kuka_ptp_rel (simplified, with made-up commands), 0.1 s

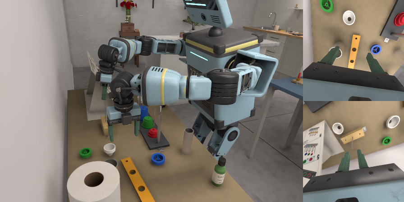R joints 109 -2 -92 46 -91 88 -123, 611 -9 1082, 15 -3 -99, 16 99 0, 24. L joints 112 37 -103 70 102 -85 -55, 577 286 1051, -1 -4 -100, -100 -6 1, 84. Torso joints 497. Base. Camera 705 910 1513, -31 -84 -45, -94 33 4

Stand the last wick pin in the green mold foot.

R: PTP_REL {A1 -0.27, A2 -0.10, A3 -0.07, A4 -0.27, A5 0.00, A6 -0.10, A7 -0.16}
L: PTP_REL {A1 -1.75, A2 -2.52, A3 -0.31, A4 -6.96, A5 0.14, A6 0.12, A7 -5.37}
SET_torso({t1 0.9})
